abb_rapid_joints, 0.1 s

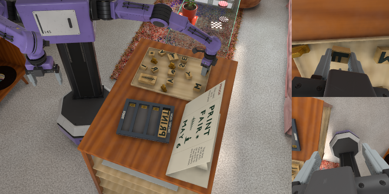R joints 133 10 60 83 107 96 -152, 489 0 340, 0 0 -100, 0 -100 0, 94. L joints 114 58 -51 57 54 -63 -23, 212 788 47, 0 0 -100, 79 -61 0, 39. Torso joints 722. Base. Camera 1226 341 1156, -61 6 -79, 8 100 1
T_ROB_R: MoveAbsJ [133.4,9.6,60.1,82.6,106.7,95.9,-151.9], vmax, fine, tool0;
T_ROB_R: g_MoveTo 94.0;
T_ROB_L: MoveAbsJ [114.3,57.8,-50.8,57.3,54.2,-62.7,-22.6], vmax, fine, tool0;
T_ROB_L: g_MoveTo 38.9;
Set_torso [721.8];
Set_base [0.0,0.0,0.0];

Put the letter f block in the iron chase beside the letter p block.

T_ROB_R: MoveAbsJ [133.4,9.6,60.1,82.5,106.7,95.9,-151.9], vmax, fine, tool0;
T_ROB_L: MoveAbsJ [120.4,53.0,-56.1,62.9,54.5,-63.3,-24.3], vmax, fine, tool0;
T_ROB_L: g_MoveTo 29.0;
